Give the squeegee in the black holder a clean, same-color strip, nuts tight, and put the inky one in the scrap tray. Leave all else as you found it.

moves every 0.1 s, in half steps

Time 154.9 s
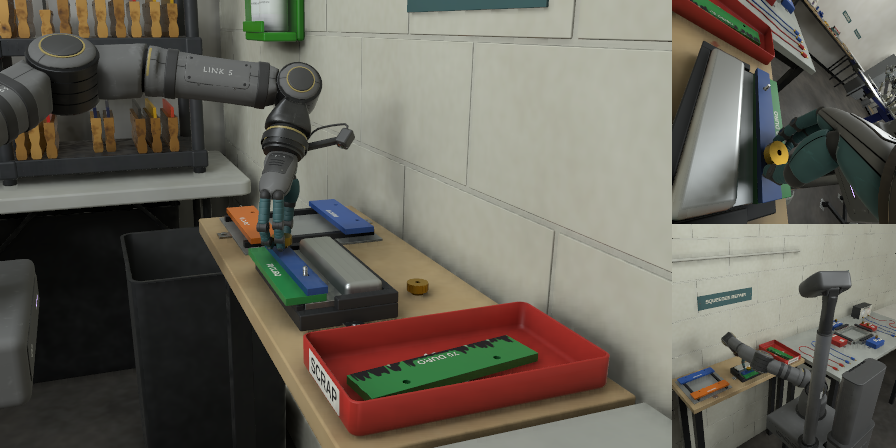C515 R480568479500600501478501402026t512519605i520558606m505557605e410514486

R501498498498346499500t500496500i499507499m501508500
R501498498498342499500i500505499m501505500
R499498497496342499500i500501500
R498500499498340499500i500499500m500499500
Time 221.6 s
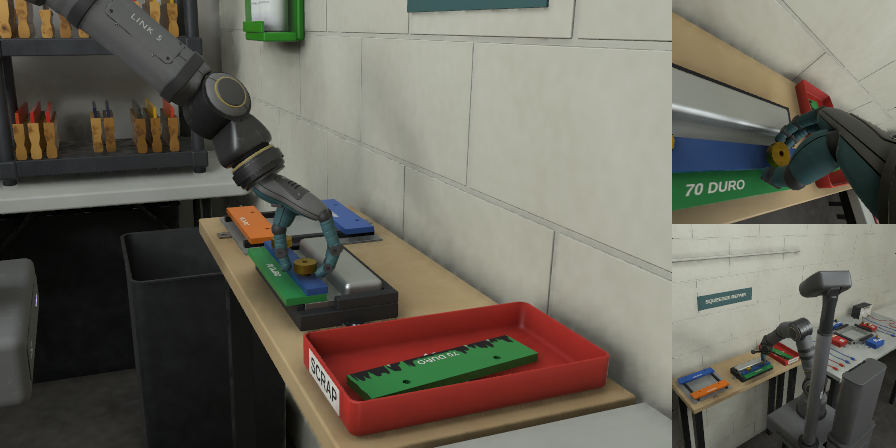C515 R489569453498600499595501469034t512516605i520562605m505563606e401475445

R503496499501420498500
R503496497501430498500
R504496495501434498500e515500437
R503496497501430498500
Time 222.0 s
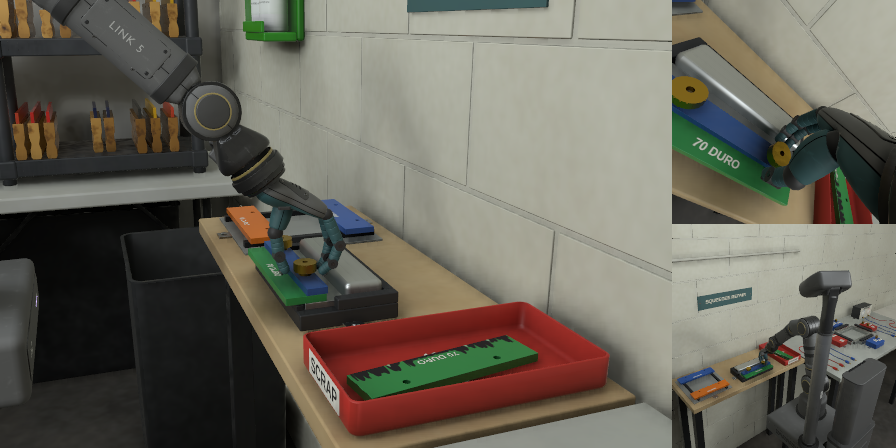C515 R489569453499600499598501519034t512516605i520562605m505563606e403474434

R504496500501424498500
R504496500503420499500
R504494501503414499500
R504496501503392499500e550534434
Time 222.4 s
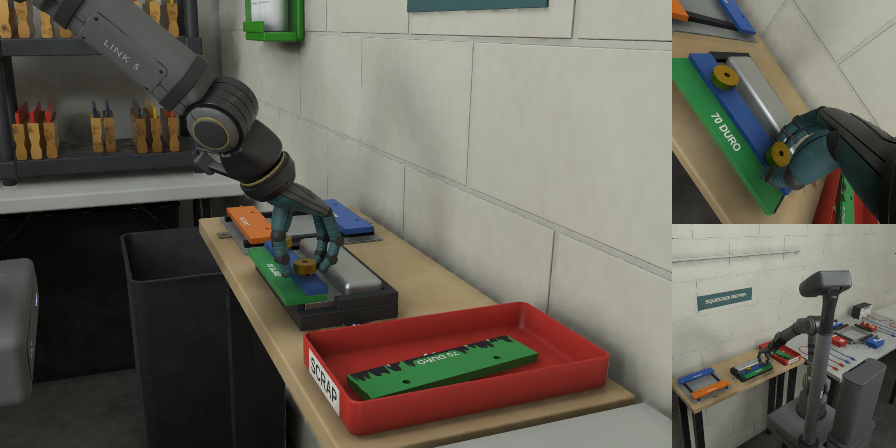C515 R489568453499600498581502558034t512516605i520562605m505563606e407476423

R502496501503370499500
R503498499503352499500
R501500496503346499500
R500502494502344501500
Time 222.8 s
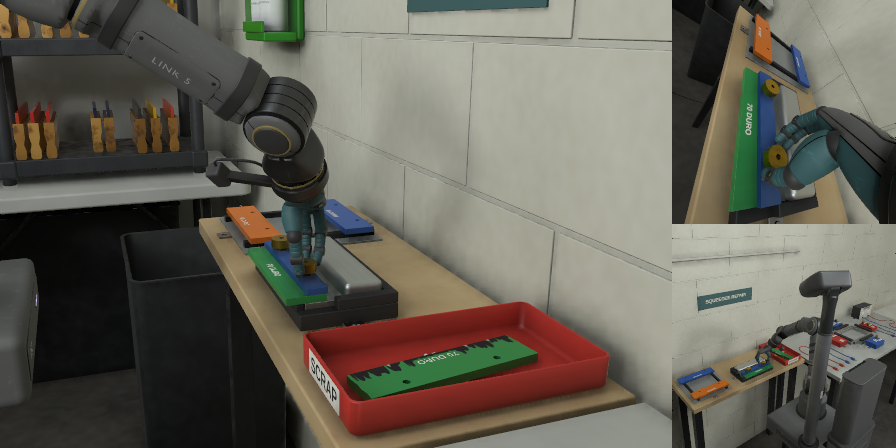C515 R489568453501600499517500598034t512516605i520562605m505563606e419485414

R498502495500344500500
R500502496499344502500
R500500496497342501500
R500502496497342501500
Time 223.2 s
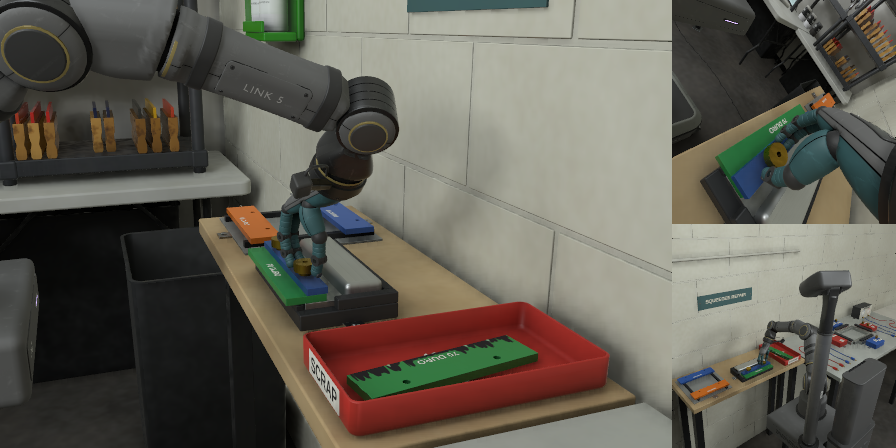C515 R489568453501600501435500576034t512516605i520562605m505563606e435501416

R499500497497352501500
R500498500499394502500
R499496502499440502500
hold
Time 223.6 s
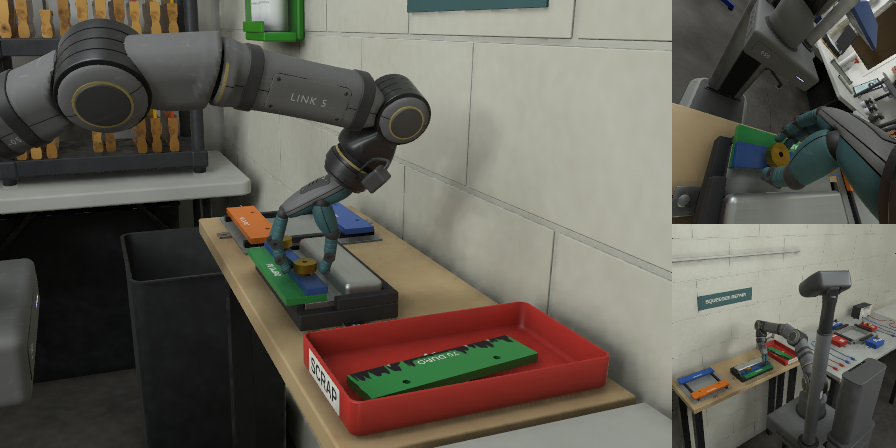C515 R489568452500600501402500519034t512516605i520562605m505563606e442511426

hold
R500500500
hold
Rt500507500i500495500m500494500
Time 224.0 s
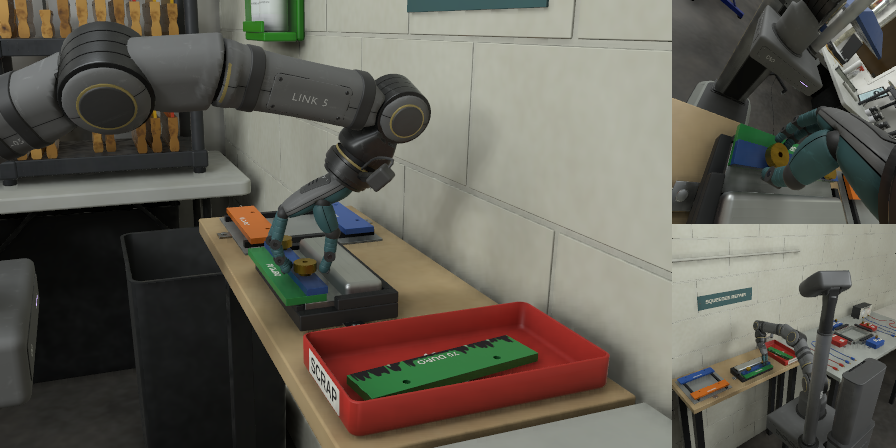C515 R489568452500600501401500516034t512516605i520562605m505563606e442511427

R500500500500502500500t500512500i500489500m500488500
R500498500500504500500t500509500i500491500m500491500
R500498500500508500500t501506499i500498500m500498499
R500500500500514500500t501513495i499497498m500495496
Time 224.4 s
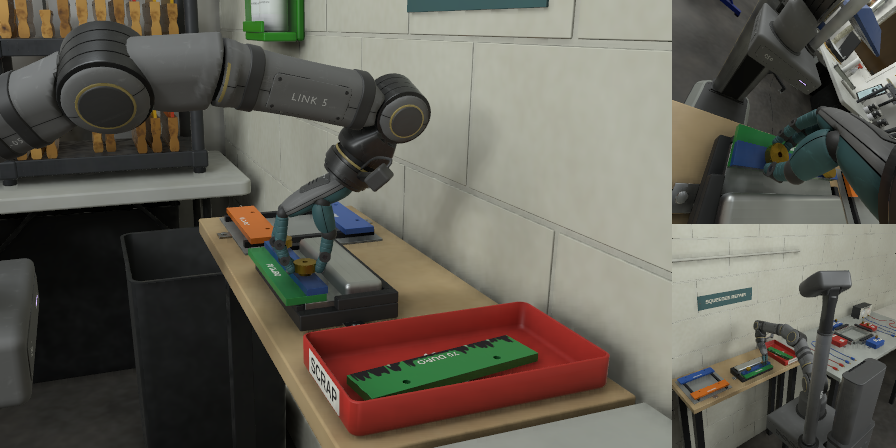C515 R489568452500600501402500519022t513522605i520556606m505557606e442511427

R500500500500524500500t502521492i498493497m500491495
R500498500500538500500
R500498500500558500500t502521493i499491497m499489496
R500498500500582500500t502520493
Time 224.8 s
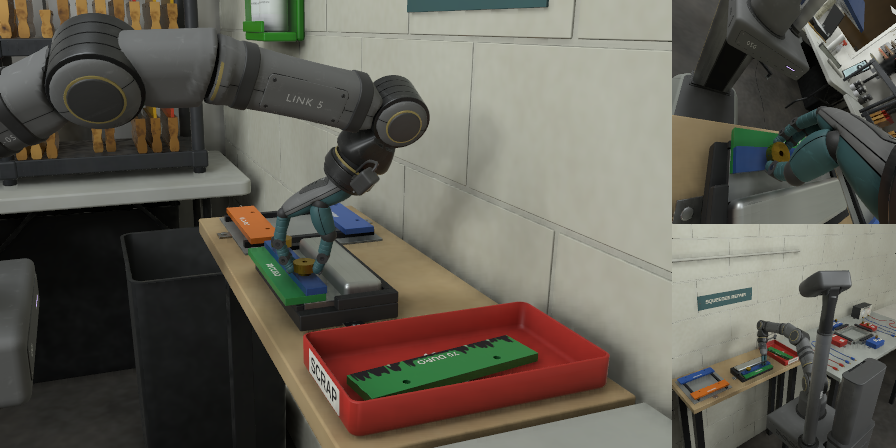C515 R489568452500600500409500541019t513524604i520556605m505557605e441509424

R500498500500608500500
R500498500500628500500
R499498502500638500500
R499498502502642501500
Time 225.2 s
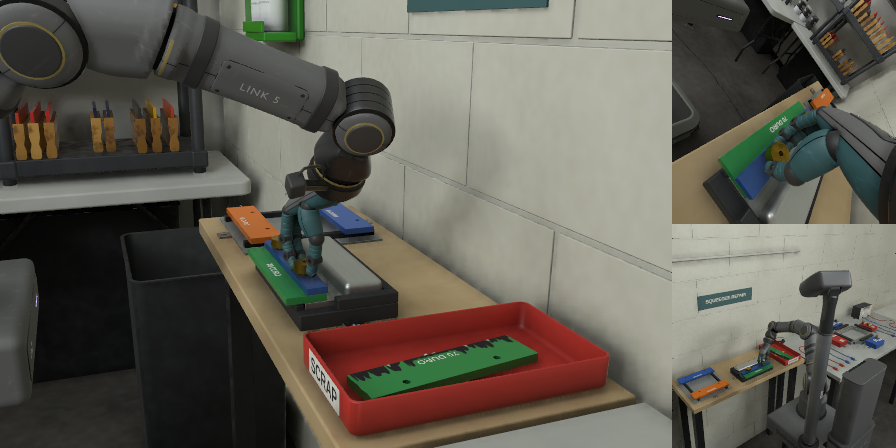C515 R489568453501600499456501590019t513524604i520555605m505556605e433498414

R499498502502642501500
R502498501502642501500
R502498501500642500500
R503498499500642500500
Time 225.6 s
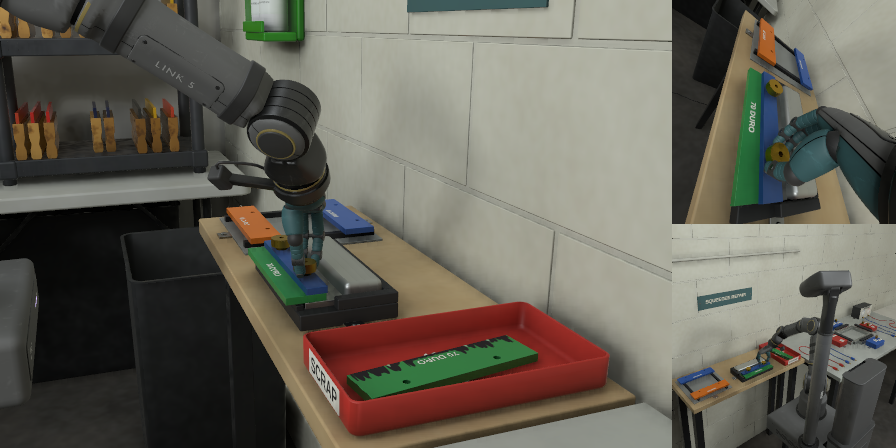C515 R489568453500600500534500594019t513524604i520555604m505556605e418485413

R503498499498644499500
R503498499498630499500
R503498497499608497500
R503498497501586498500
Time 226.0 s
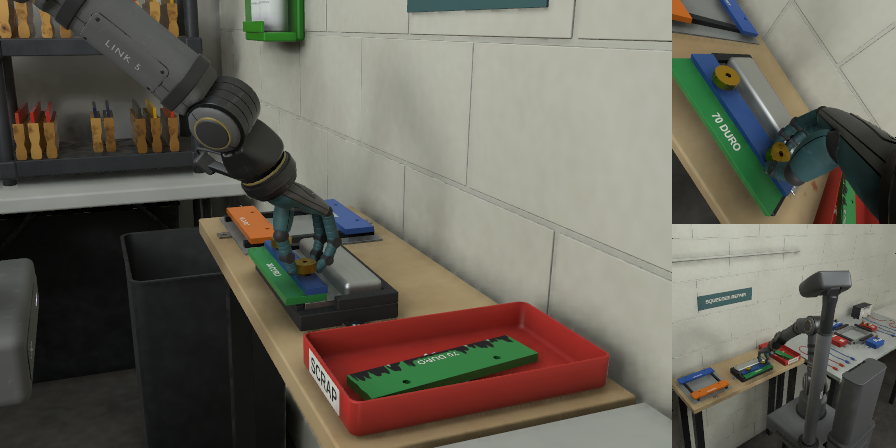C515 R489568453499600498587502550019t513524604i520555604m505556605e406476425

R503498497501574498500
R502498501501568498500
R502498501501568498500
R502498501503566499500e484500562
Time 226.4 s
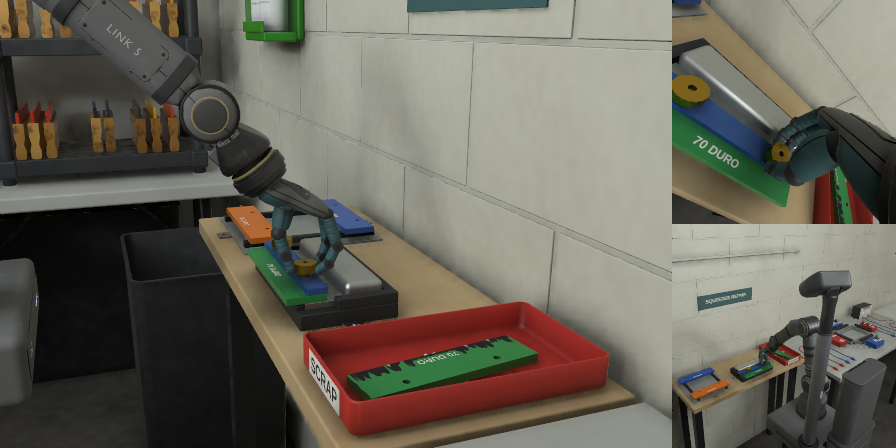C515 R489568453499600499599501513019t513524604i520555604m505556605e402474435

R503498499501566498500
R503498499501568498500
R504498500498588499500
R505498498498612499500e509526584
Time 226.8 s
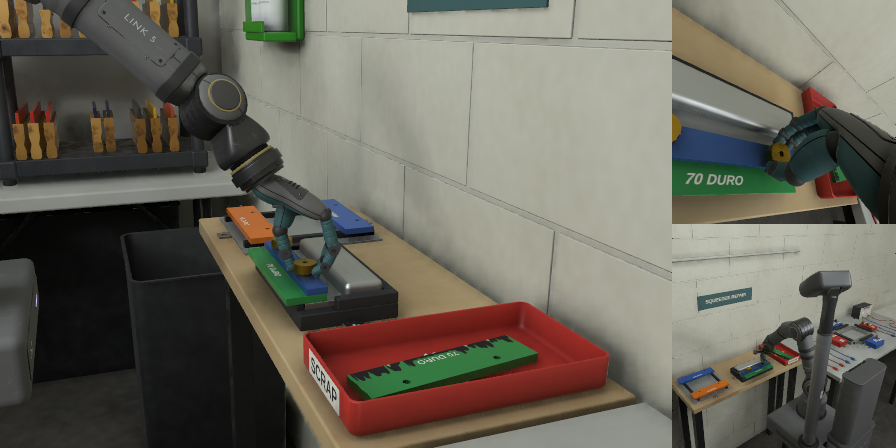C515 R489569453498600500596502472019t513524604i520555604m505556605e401475446

R505496498498632499500
R503496497497640497500
R503498497497644497500
R501498496498644499500
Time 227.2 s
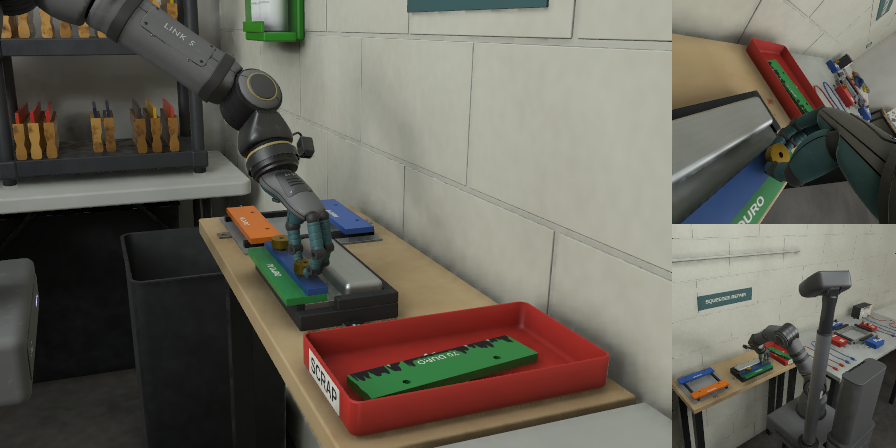C515 R489568453499600500557500418019t513523604i520554604m505555605e405482460

R501498498500644500500
R499498497502642501500
R499500497502642501500
R499500497502642501500
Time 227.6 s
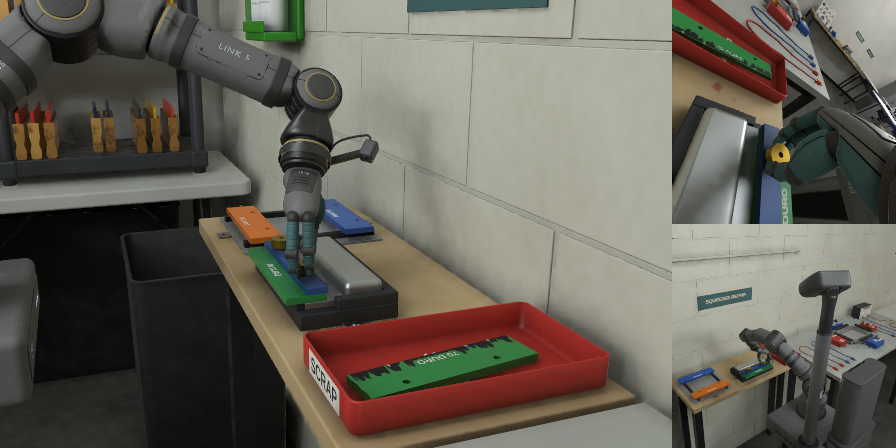C515 R490568453501600500471500404019t512523604i520554604m505556605e418496467

R499500497502644501500
R498500499501638503500
R498498499503602503500
R498498499503558503500
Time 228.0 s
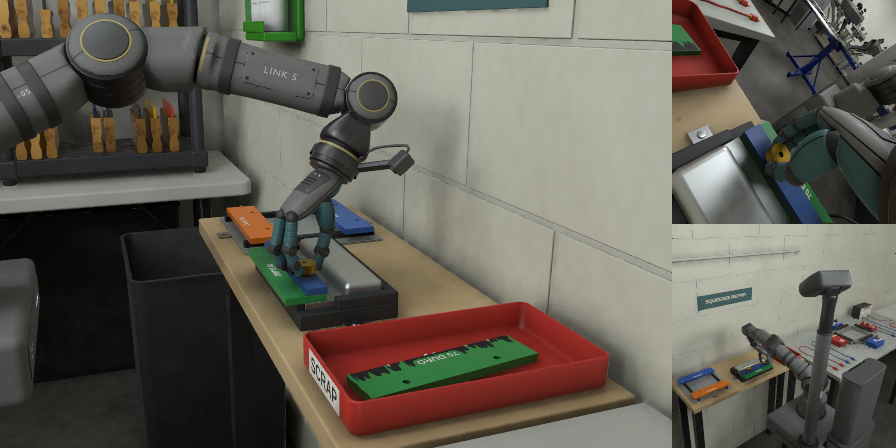C515 R489568452501600499419500441019t512524604i520554604m505556605e432508462

hold
R500498500502508501500
hold
hold
hold
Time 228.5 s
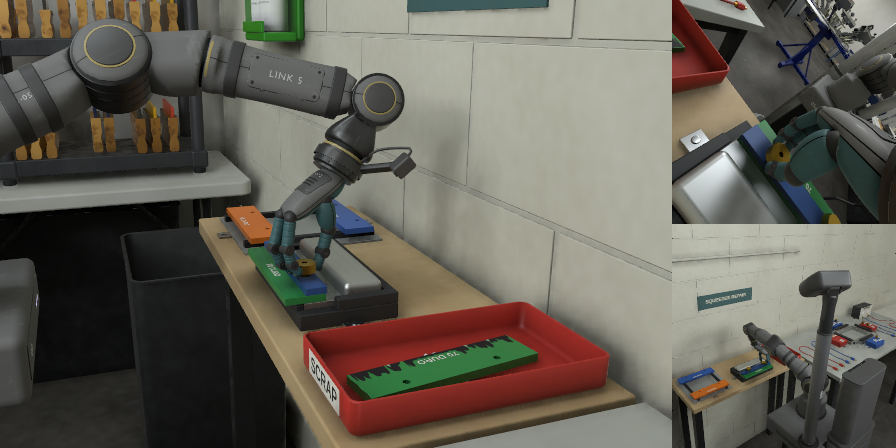C515 R489568453500600500413500450019t512524604i520555604m505556605e434510461

R501498498500494500500t501512497i499496499m500494498
R501498498500486500500t500501500i500499500m500499500
R501498498500464500500t500499500i500501500m500501500
R500498500500440500500t500499500i500501500m500501500
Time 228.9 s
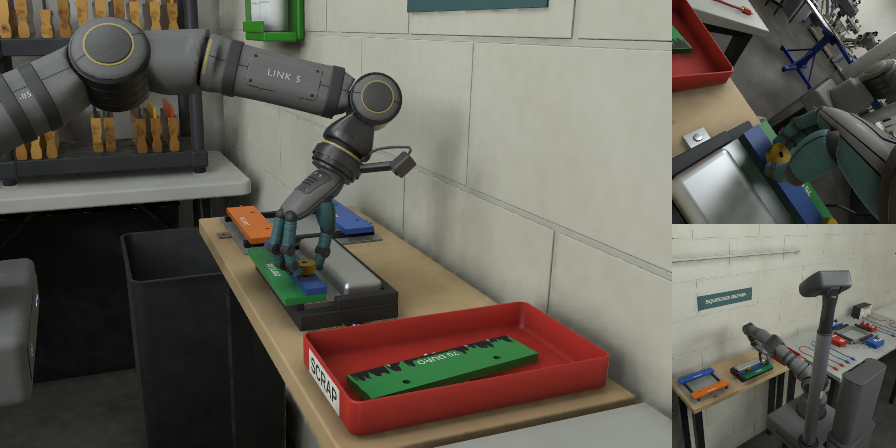C515 R489568452500600500417500444022t512522604i520556605m505557606e433509462

R500498500500406500500t500498500i500502500m500502500
R500498500500376500500t500498500i500503500m500503500
R500498500500356500500t500494499i500506500m500505499
R500498500500346500500t500495500
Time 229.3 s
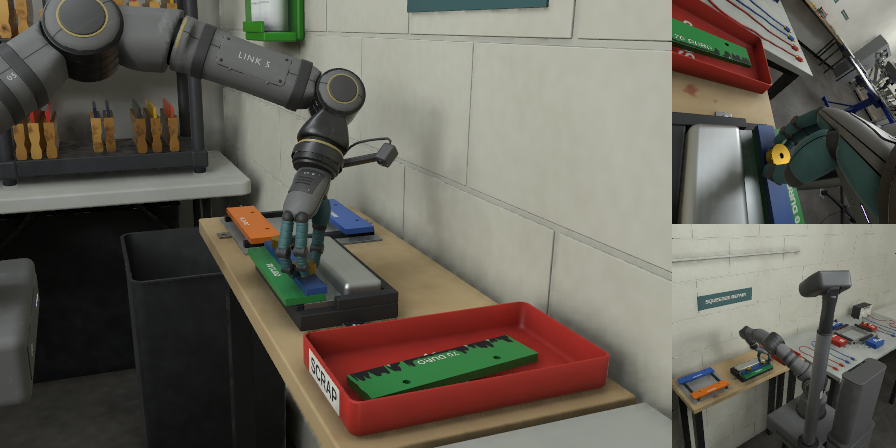C515 R490568452500600501464501407028t513519604i520559605m505560605e422499467

R500500500500342500500t500497500i500503501m501502500
R499500502498340499500
R497500503498340499500
R496502505500342500500
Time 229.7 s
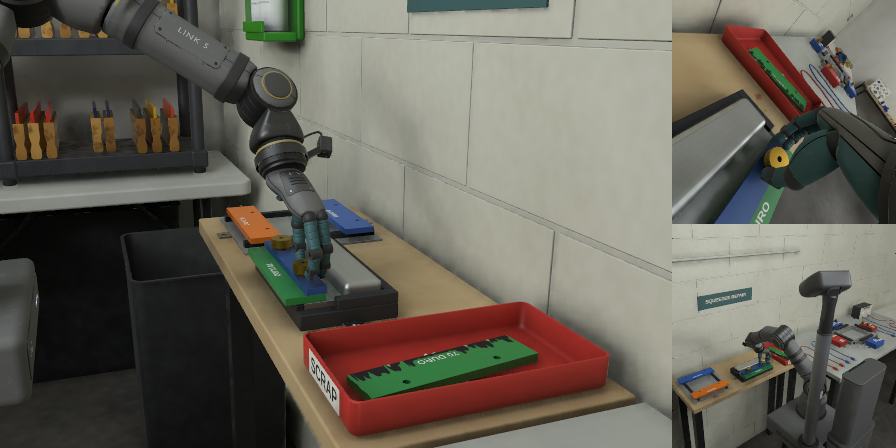C515 R490568452500600500549500413034t512516604i520562606m505563605e407484462

R496502505500350500500
R496502505502358501500
R499500504500376500500
R500496500501400498500
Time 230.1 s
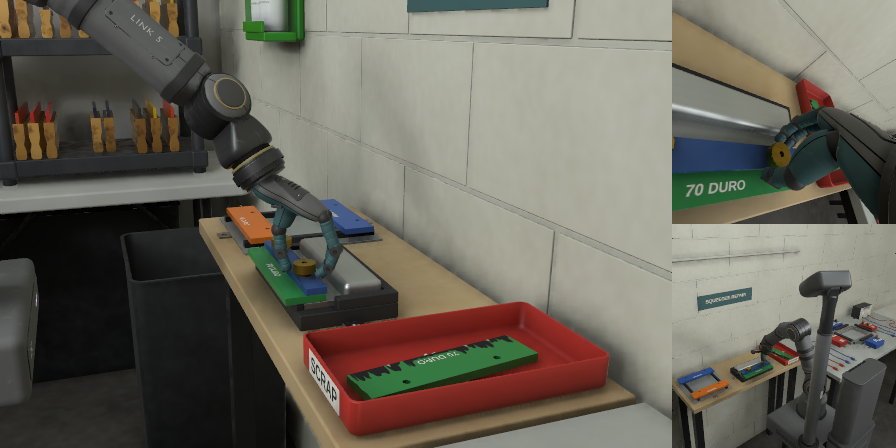C515 R489569453498600500597502476034t513516604i520562606m505562605e401475446

R503496499501420496500
R503496497501432496500
R503496497501436498500e513500434
R503496497500432500500
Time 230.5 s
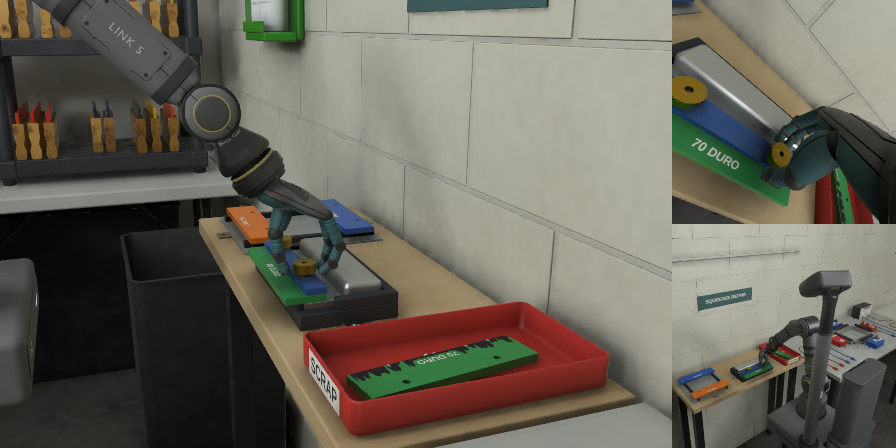C515 R489569453499600499598501518034t513516604i520562606m506562605e403474434

R503496499500426500500
R504496501501420498500e528514436
R504494501503414497500
R504496501503394497500
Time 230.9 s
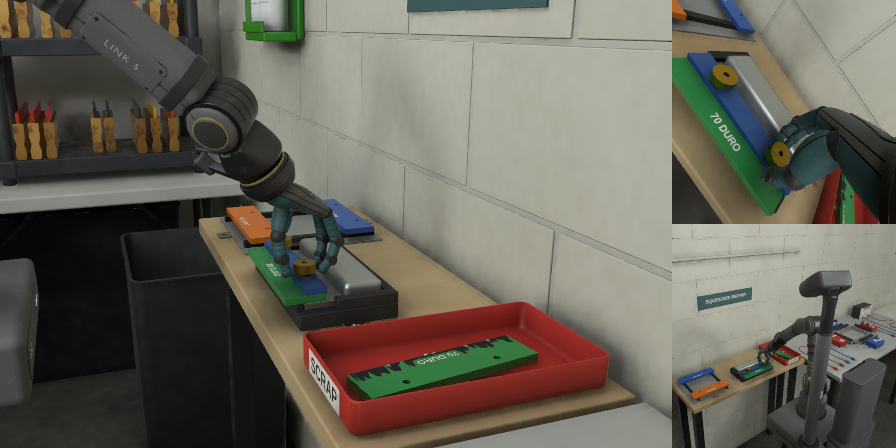C515 R489569453499600498585502552034t513516604i520562606m506562605e407476424

R504496500503372499500
R503498499503354499500
R501498496502346501500
R500502494500344500500
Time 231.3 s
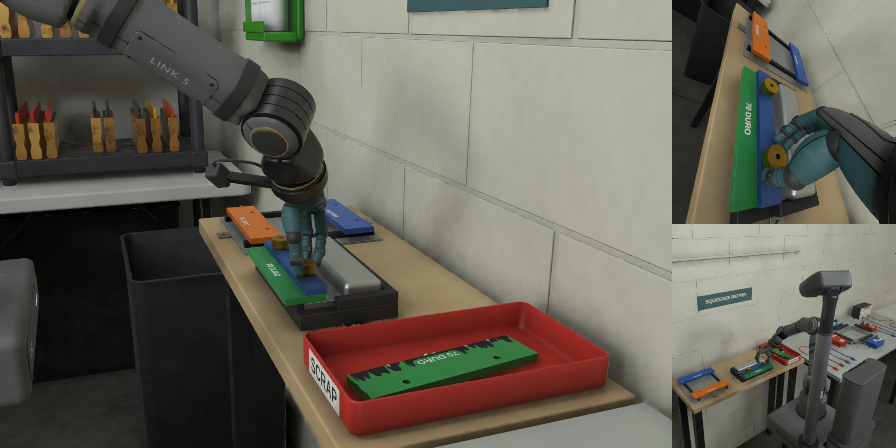C515 R489568453501600499530500595034t513516604i520562606m506562605e419485414

R498502495500344500500
R498502495500344500500
R500502496499344502500
R500502496497344501500
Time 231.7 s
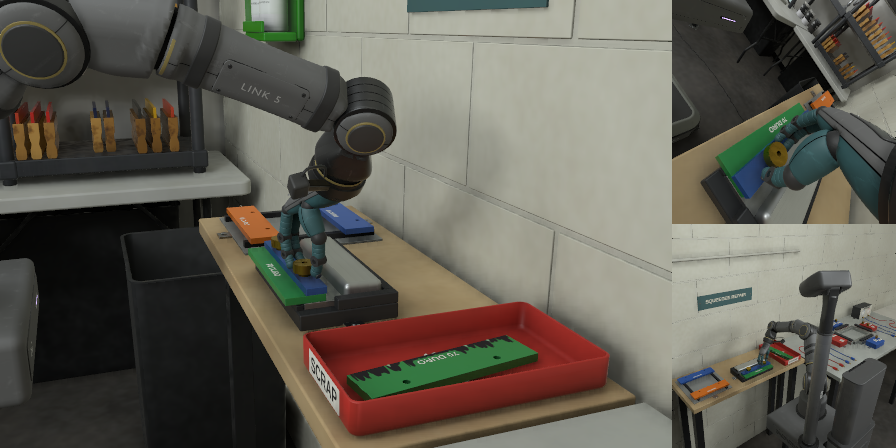C515 R489568453502600501436500577034t513516604i520562606m506562605e435501416

R501500498497348501500
R500498500497388501500
R499496502499436502500
hold
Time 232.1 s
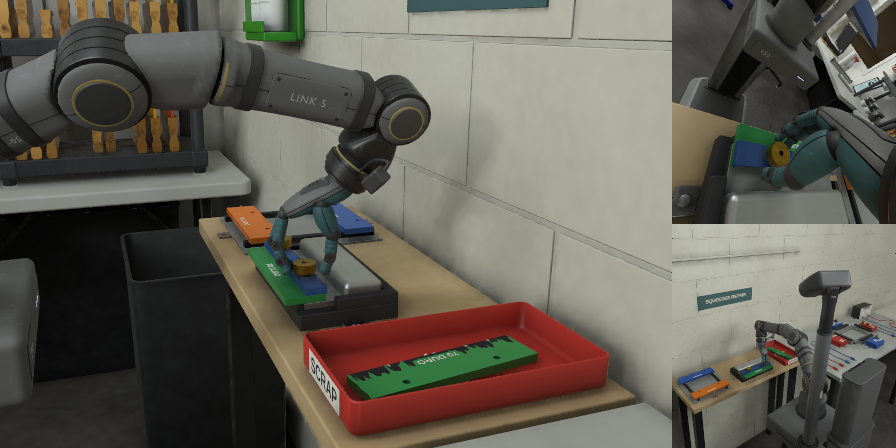C515 R489568453501600501402500520034t513516604i520562606m506562605e442510427

hold
hold
R500500500
Rt500506500i500494500m500495500
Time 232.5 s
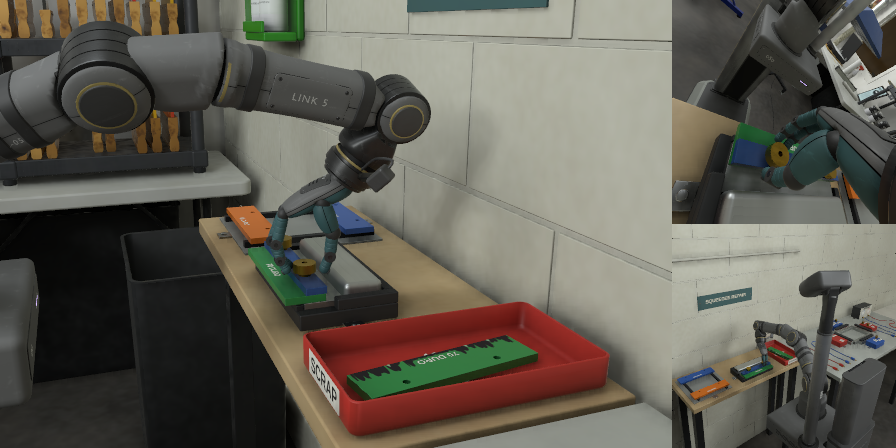C515 R489568453500600501401500516033t513516604i520562606m506562605e442511427

hold
R498500499500504500500i500493500m500495500
R498498499500506500500t500504500i499493500m500495500
R500498500500514500500t500501500i499498500m500494500
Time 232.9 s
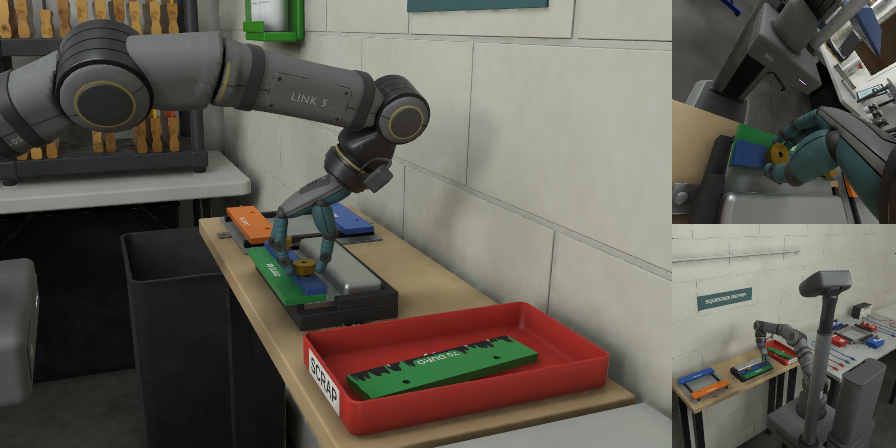C515 R489568452500600501402500518022t512521605i520555606m506557606e442510427

R500498500500522500500t501504499i499496499m500498499
R500500500500536500500t502517495i499491497m499493497
R500500500500556500500t503528489i498485494m499488494
R500500500500580500500t503530487i498484494m499485493
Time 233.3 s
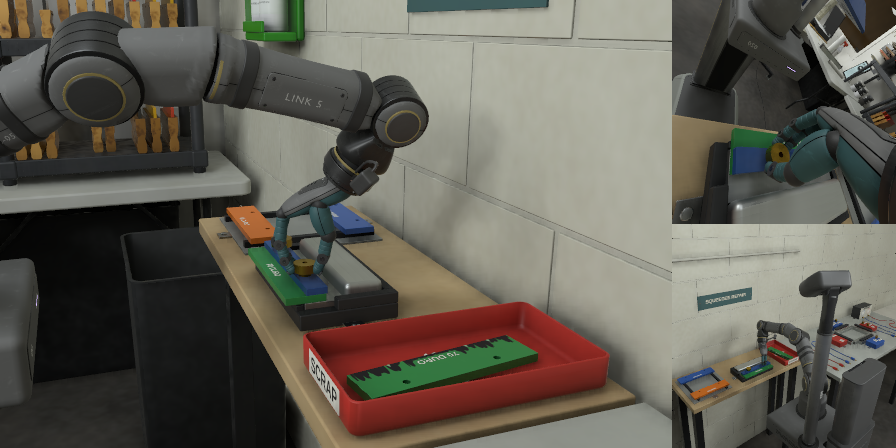C515 R489568452501600500408500540019t513524604i520554605m505556605e441509424

R499498502500604500500t503530487i497483494m499485493
R499498502500620500500i497484494
R499498502500630500500
R501498503502634501500
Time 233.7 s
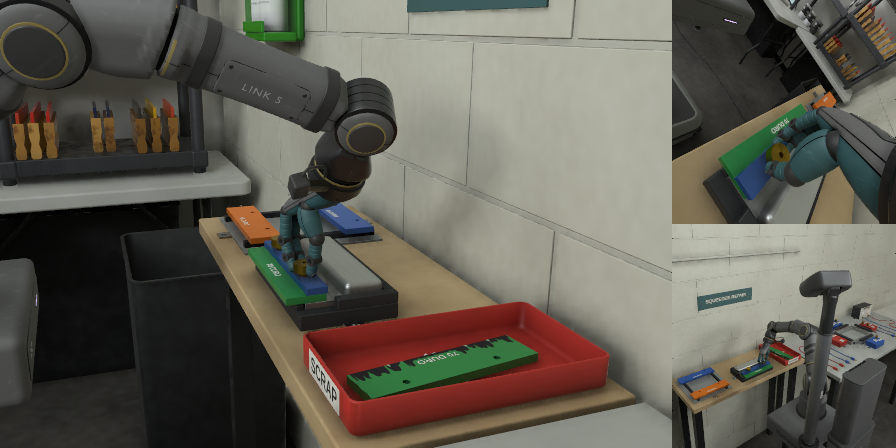C515 R489568453501600499452501588018t512524604i521553605m504555605e433499415

R502498501502636501500
R502498501502636501500
R502498501500636500500
R504498500500636500500
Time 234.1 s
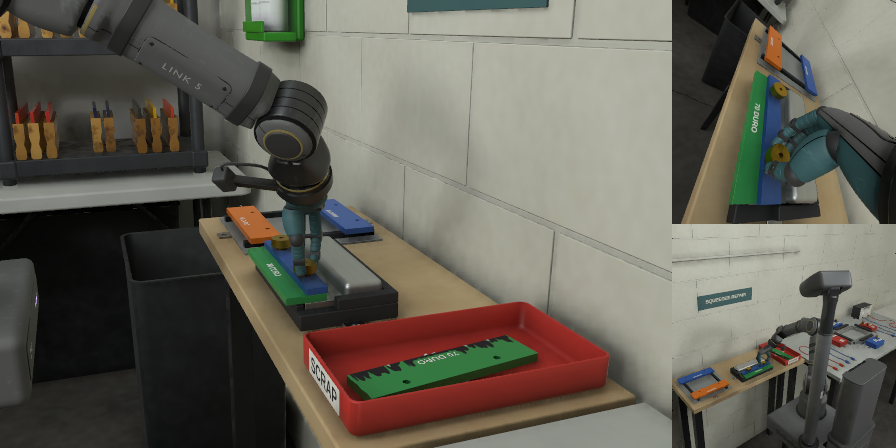C515 R489568453500600500526500596018t512523604i521553605m504555605e419485413

R504498500500638500500
R503498497501622498500
R503498497501588498500
R503498497501556498500
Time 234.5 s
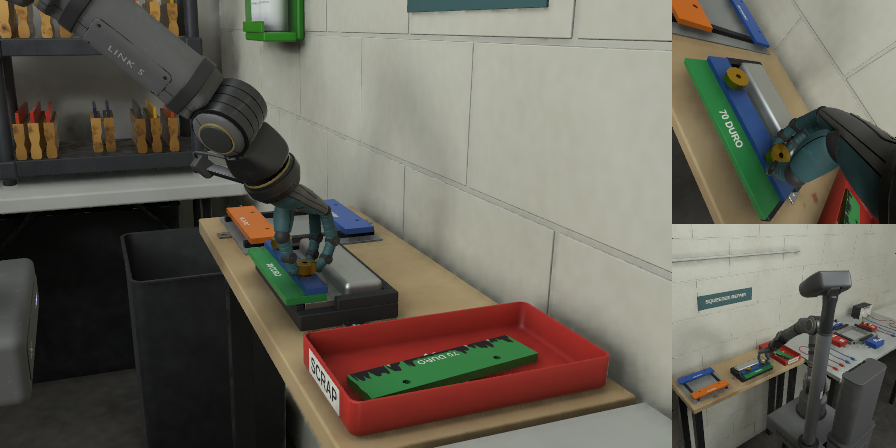C515 R489568453500600500578500562018t512524604i521553605m504555605e408477422

R503498497500536500500
R503498499498528499500
R503498499498526499500
R503498499500526500500
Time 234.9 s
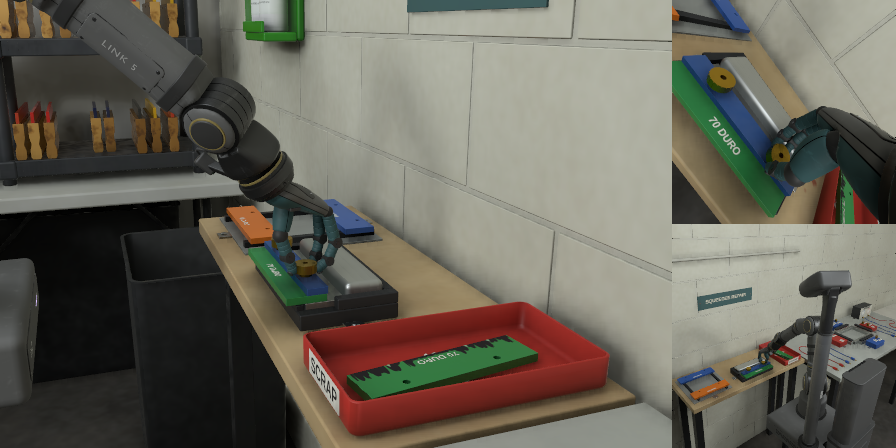C515 R489568453500600499587500550018t512523604i521553605m504555605e406475426

R501498498500526500500
R503498499500526500500
R501498498500526500500
R501498498500526500500
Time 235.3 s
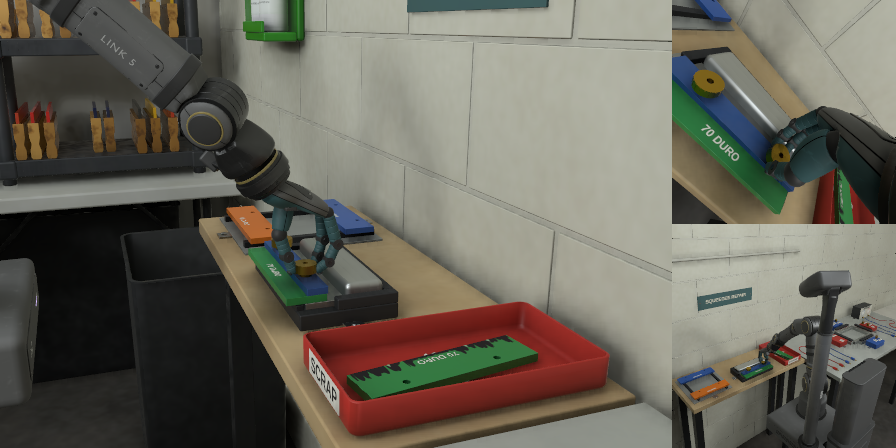C515 R489568453500600500594501534018t512524604i521553605m504555605e404475429

R501500498500536500500
R501500498500548500500
R501500498500558500500e486500557
R501498498500564500500
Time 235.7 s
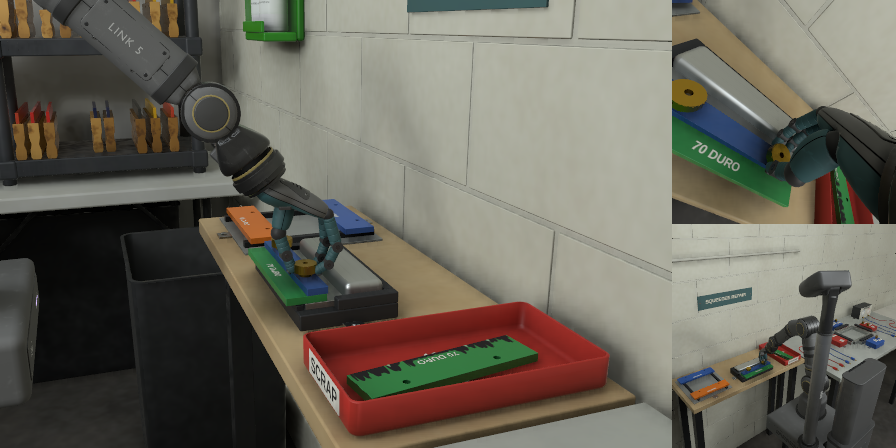C515 R489569453499600500600501509018t512524604i521553605m504555605e402474437

R501500498500578500500
R503498497498594499500
R503498497498612499500e504524588
R503498497497624497500
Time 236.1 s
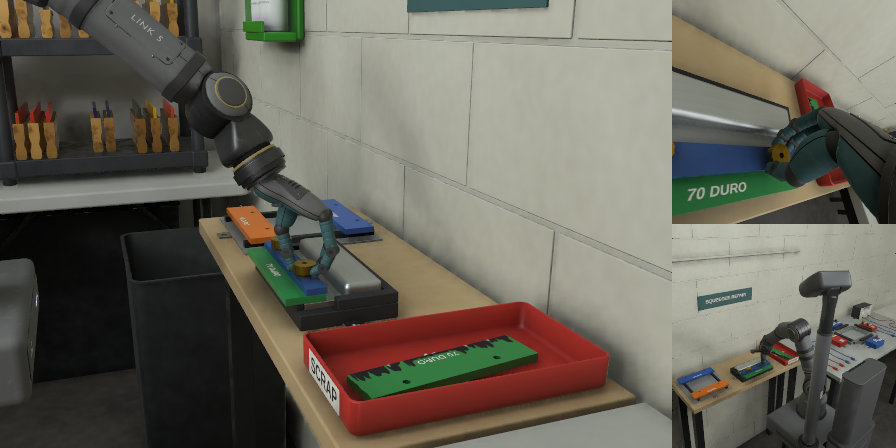C515 R489569453498600500591502458018t512524604i521553605m504555605e401476449

R501498496497632497500
R501498496497636497500
R501498496498638499500
R501498498500638500500
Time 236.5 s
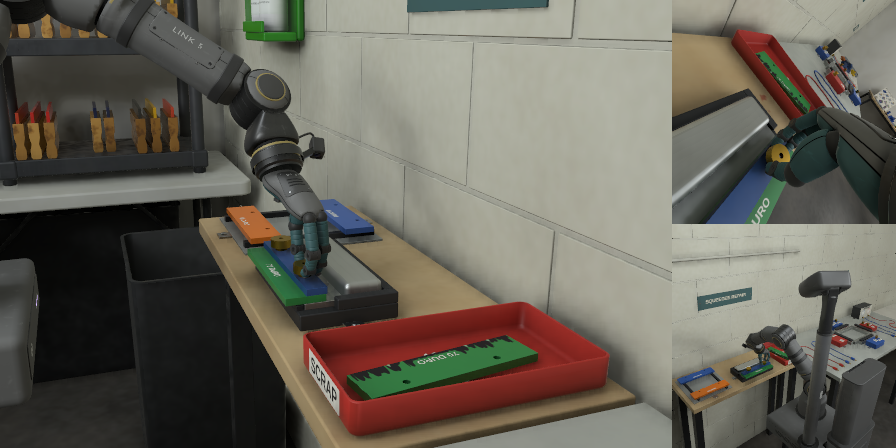C515 R490568453500600500537500407018t512524604i521552605m504555605e407485462

R499498497502628501500
R498500499502608501500
R498500499502588501500
R498500499501576503500
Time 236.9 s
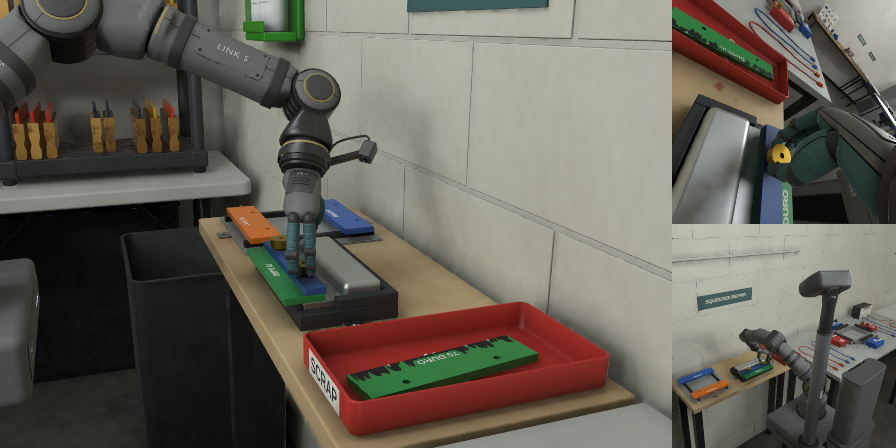C515 R490568453500600500478500402018t509524604i521552605m504556605e418496468

R498498499501572503500
R498498499502572501500
R498498499502572501500t509530487m500483493
R496498499500570500500
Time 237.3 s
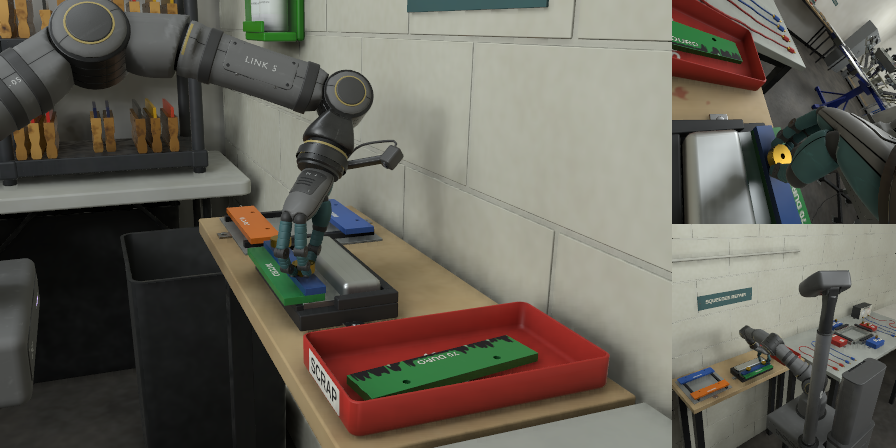C515 R490569453500600500441500419017t507524603i521551605m505557605e426503466

R498498499500564500500
R498498499500550500500t512530487
R498498499502538501500
R498498499502528501500t515529487i496486494m500482492
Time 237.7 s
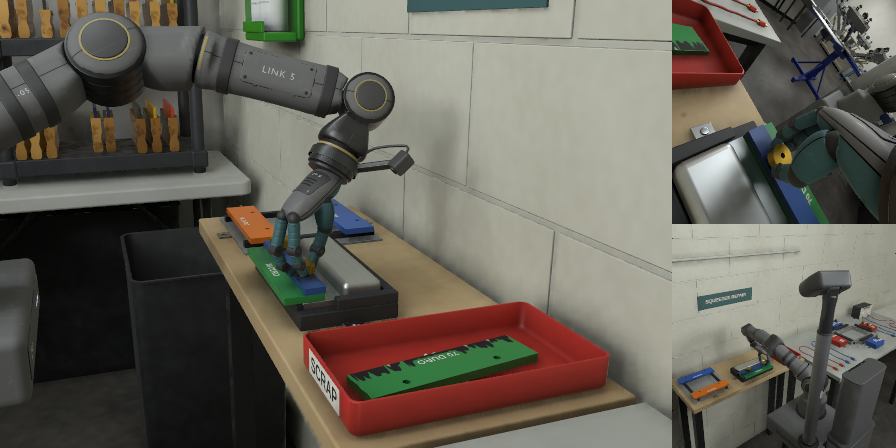C515 R490569452500600500421500438016t505525603i521550605m504557605e431508463

R498498499502526501500
R497498501502524501500t516529487
R497498501500522500500
R498498499500500500500t517530487i496485494
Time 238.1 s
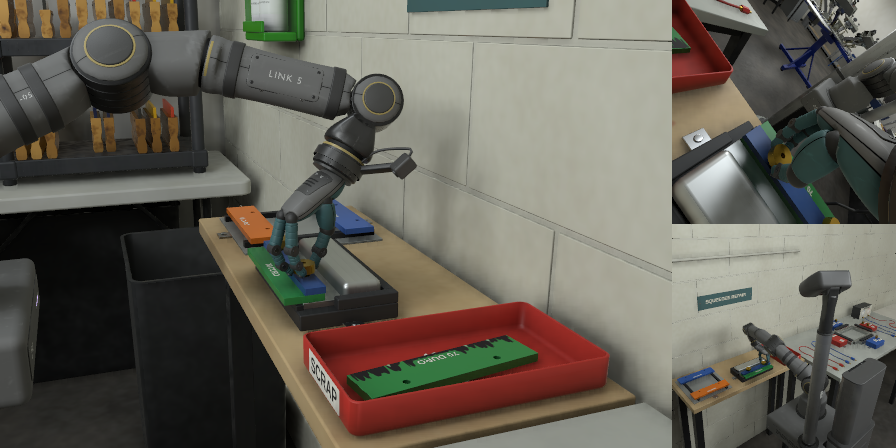C515 R490569452499600500414500448016t505525603i521550605m504557605e434510461

hold
Rt518530486
hold
hold
Rt515529486m500483492
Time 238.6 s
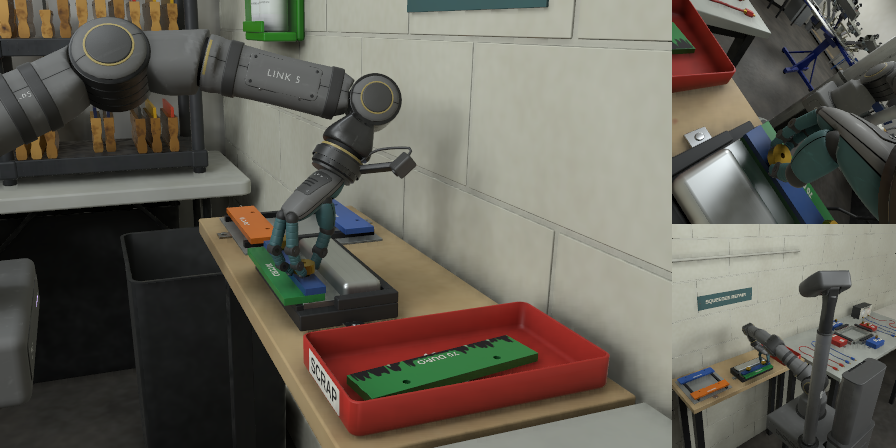C515 R489569452500600500417500445017t508524604i521551605m504557605e433510462

Rt508515496i498493498m500491497
R500496500t499500500i500501500m500499500
Rt500499500m500501500
R500494500500498500500t500499500i500502500m500502500
R497490501500486500500t501498500i500502500
R497482503500468500500t501497500i500503500m500503500
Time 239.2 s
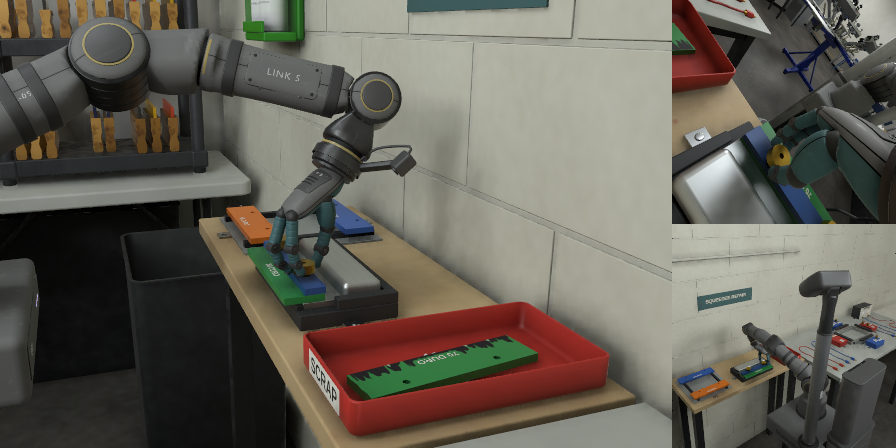C515 R489568452499600500418500443022t507522604i522554605m504560606e433509462

R497470503501444498500t503491500i500511499m500508499
R497460501501422498500t504487500i498518499m501513499
R499450502500408496500t504484500i498521499m501516499
R501444503498402488500t503483500i498518500m501517500
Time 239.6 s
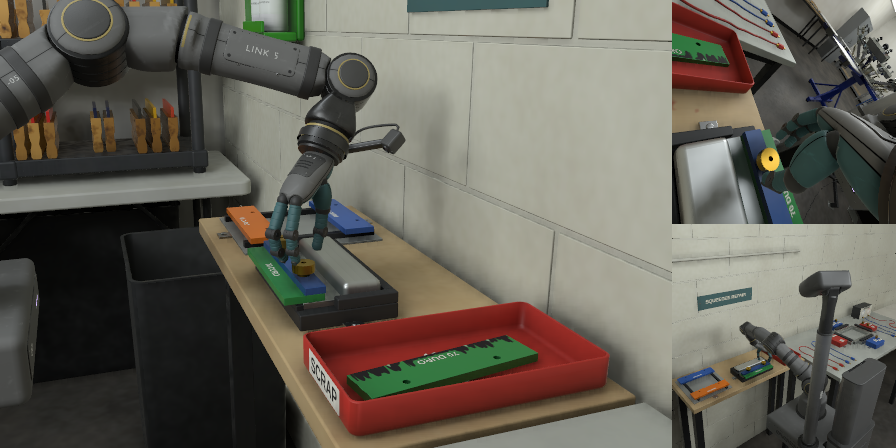C515 R489563453500600501439501421043t510512604i521567605m504569605e425501465

R505436509497412464500t502482500i499516500m501518500
R509430515501426438500t501484499i500512500
R511430520507440423500t501490499
R511436522512450423500i500503499
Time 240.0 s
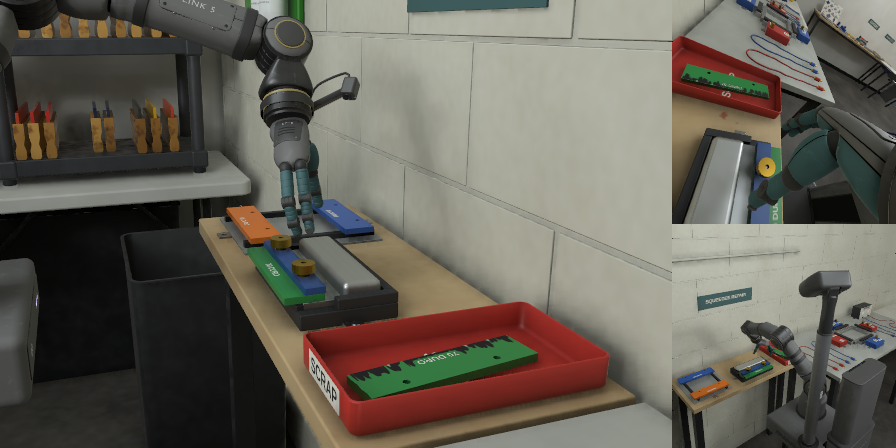C515 R491551455527596505488509401081t512490603i520588605m505589605e405484463

R510454519511462435500
R509468515510472454500
R507484509507484473500
R505492504503492486500
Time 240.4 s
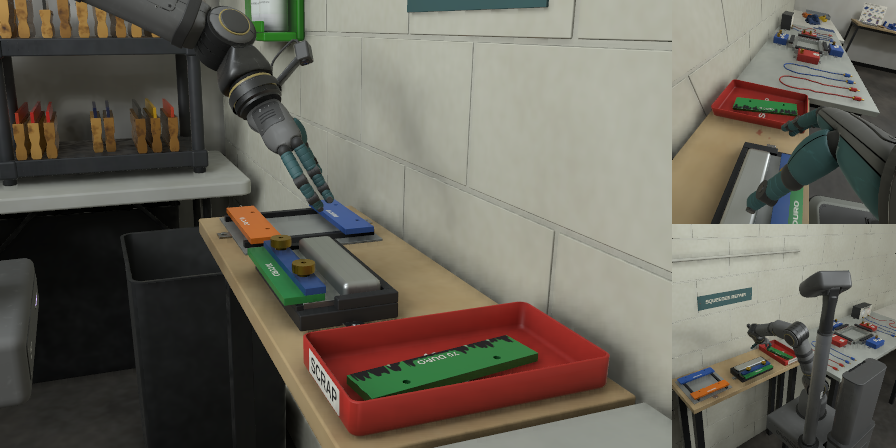C515 R494544458552583518510515402081t513489603i520586605m506589605e393476454

hold
hold
hold
hold
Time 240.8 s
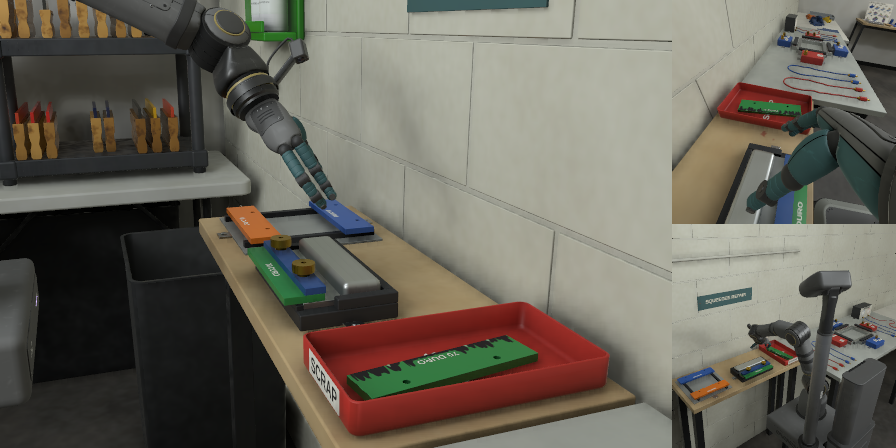C515 R494544458554582519511515402081t513489603i520585605m506589605e393476454

hold
hold
hold
hold
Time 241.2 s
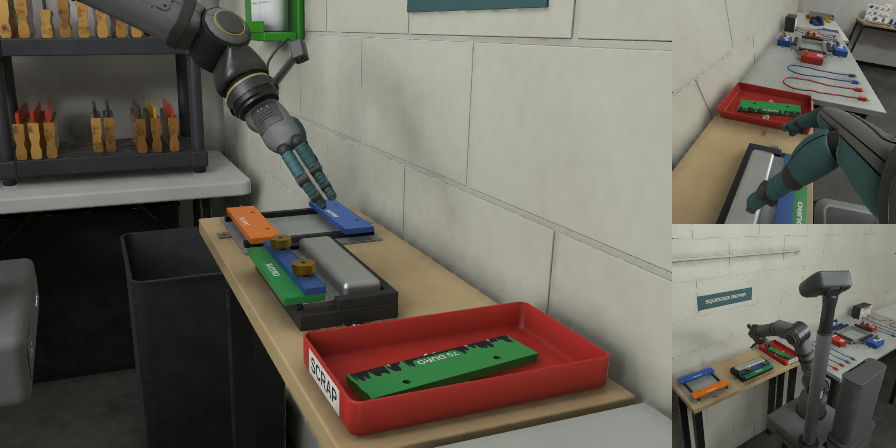C515 R494544458554582519511515402081t513489603i520585605m506589605e393476454

hold
